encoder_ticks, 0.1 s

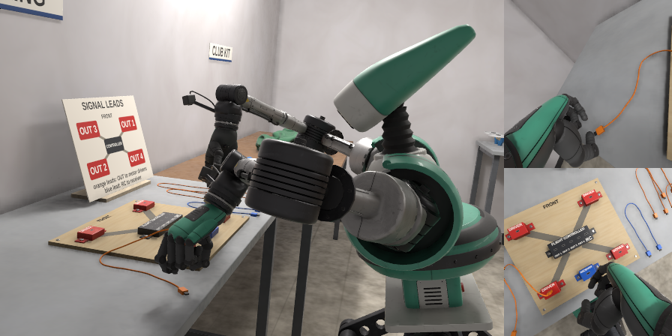R joints 114 41 -78 98 -76 97 -55, 503 -61 149, -23 68 -70, 37 -60 -71, 12, tips 18 28 106, 18 66 108, 7 44 74, -10 40 66, -21 39 60. L joints 137 59 -118 134 71 -100 119, 446 241 39, -3 2 -100, -64 -77 0, 12, tips 17 -28 106, 17 -66 108, 6 -43 75, -10 -40 66, -21 -39 60. Torso joints 157. Base. Camera 122 1085 419, 24 -95 -19, -96 -26 8
3347,2513,1164,3166,1183,3156,1422,12,18,28,106,18,66,108,7,44,74,-10,40,66,-21,39,60,3605,2724,706,3568,2861,914,3399,12,17,-28,106,17,-66,108,6,-43,75,-10,-40,66,-21,-39,60,157,0,0,2048

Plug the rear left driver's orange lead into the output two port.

3347,2513,1164,3166,1183,3156,1422,12,18,28,106,18,66,108,7,44,74,-10,40,66,-21,39,60,3582,2736,694,3586,2820,936,3426,12,17,-28,106,17,-66,108,6,-43,75,-10,-40,65,-21,-39,60,157,0,0,2048
